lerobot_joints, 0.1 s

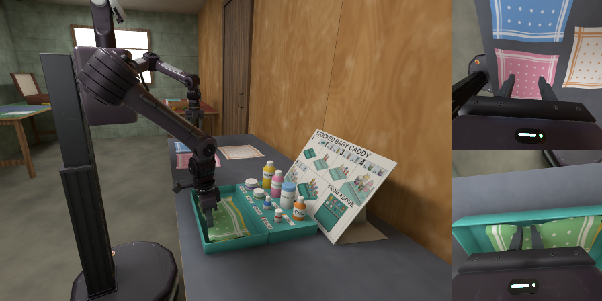R joints 73 98 -113 112 -45 -14 109, 291 -460 21, 10 -2 -99, 18 98 0, 16. L joints 113 45 -126 102 -67 11 40, 484 245 171, 1 0 -100, 97 -25 1, 50. Torso joints 763. Base. Camera 49 -1068 493, 42 85 -32, 90 -44 1
{"right_j1.pos": 72.5, "right_j2.pos": 97.7, "right_j3.pos": -113.2, "right_j4.pos": 111.9, "right_j5.pos": -45.0, "right_j6.pos": -13.9, "right_j7.pos": 108.7, "right_grip.pos": 15, "left_j1.pos": 112.6, "left_j2.pos": 45.3, "left_j3.pos": -126.4, "left_j4.pos": 102.3, "left_j5.pos": -66.9, "left_j6.pos": 10.8, "left_j7.pos": 40.0, "left_grip.pos": 46, "t1.pos": 763.2, "forward.pos": 0.0, "left.pos": 0.0, "turn_left.pos": 0.0}

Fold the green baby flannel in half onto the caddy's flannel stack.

{"right_j1.pos": 72.8, "right_j2.pos": 98.3, "right_j3.pos": -112.5, "right_j4.pos": 112.5, "right_j5.pos": -46.1, "right_j6.pos": -13.9, "right_j7.pos": 108.8, "right_grip.pos": 15, "left_j1.pos": 112.6, "left_j2.pos": 45.4, "left_j3.pos": -126.4, "left_j4.pos": 102.3, "left_j5.pos": -66.9, "left_j6.pos": 10.8, "left_j7.pos": 40.0, "left_grip.pos": 46, "t1.pos": 763.2, "forward.pos": 0.0, "left.pos": -0.2, "turn_left.pos": 0.0}
